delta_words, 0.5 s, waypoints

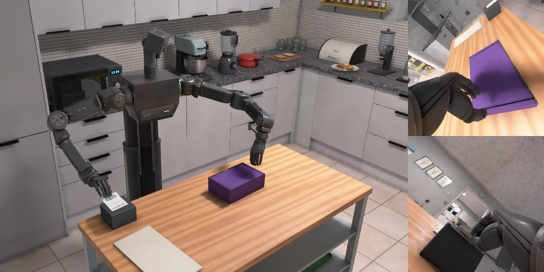R -414 1022 1553, 52 53 -67, 33 -85 -42, 0, tips 13 35 103, 18 45 104, 4 44 105, -10 43 102, -23 41 92. L 266 973 1796, 6 99 13, 45 -14 88, 30, tips 12 -18 105, 18 -61 106, 4 -61 106, -11 -61 102, -23 -63 92. Base. Camera 1107, 1 42 91, 100 -1 0

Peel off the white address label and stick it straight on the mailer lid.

R right 12 up 92 away 22 tipaway 0t502512496i499493497m500495497r500499499l500500500 L left 1 up 1 away 1 tipaway 0 close 1t500500500i500501500r500500500l500500500 B499500499
